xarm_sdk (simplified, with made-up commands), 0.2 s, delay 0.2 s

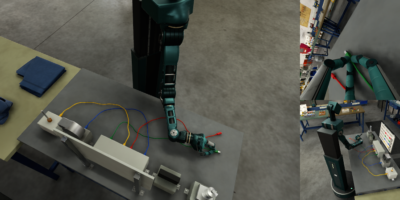R 599 -1 17, 60 60 -53, -37 -37 -85, 5, tips 0 -8 153, 10 6 153, -10 6 153. Base. Camera 689 -523 1032, -45 31 -83, 51 86 5
arm.set_servo_cartesian([599.5, -1.1, 17.2, -121.9, 0.1, -44.9])
arm.set_gripper_position(27)
arm.move_thumb(0.0, -8.4, 152.9)
arm.move_index(10.1, 5.8, 152.6)
arm.move_middle(-10.1, 5.8, 152.6)
base.move(0.0, 0.0, 0.0)

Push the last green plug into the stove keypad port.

arm.set_servo_cartesian([599.5, -0.3, 11.0, -122.1, 0.2, -44.9])
arm.set_gripper_position(0)
arm.move_thumb(0.0, 0.7, 148.9)
arm.move_index(-0.4, 0.5, 147.9)
arm.move_middle(0.5, -0.5, 147.9)
base.move(0.1, 0.0, 0.0)
